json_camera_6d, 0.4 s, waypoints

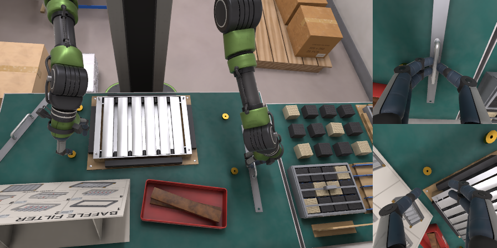R -344 52 804, -14 45 88, 33 -82 47, 53, tips 0 -36 146, 12 34 147, -12 35 147. L 243 138 928, -14 45 88, 99 1 15, 4, tips 0 11 145, 12 -10 146, -12 -10 146. Base. Camera 877, 14 -45 -88
{"right": {"position": [-0.344, 0.052, 0.804], "rotation": [-0.935, -0.354, 0.029, 0.325, -0.820, 0.471], "gripper": 0.053, "thumb": [0.000, -0.036, 0.146], "index": [0.012, 0.034, 0.147], "middle": [-0.012, 0.035, 0.147]}, "left": {"position": [0.243, 0.138, 0.928], "rotation": [-0.062, -0.894, 0.444, 0.989, 0.005, 0.149], "gripper": 0.004, "thumb": [0.000, 0.011, 0.145], "index": [0.012, -0.010, 0.146], "middle": [-0.012, -0.010, 0.146]}, "base": [0.000, 0.000, 0.000]}

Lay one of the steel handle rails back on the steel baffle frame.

{"right": {"position": [-0.344, 0.052, 0.804], "rotation": [-0.935, -0.354, 0.030, 0.325, -0.820, 0.471], "gripper": 0.053, "thumb": [0.000, -0.036, 0.146], "index": [0.012, 0.035, 0.147], "middle": [-0.012, 0.034, 0.147]}, "left": {"position": [0.247, 0.107, 0.867], "rotation": [-0.037, -0.893, 0.448, 0.990, 0.028, 0.137], "gripper": 0.000, "thumb": [0.000, 0.002, 0.141], "index": [0.012, -0.002, 0.143], "middle": [-0.012, -0.003, 0.143]}, "base": [0.000, 0.000, 0.000]}
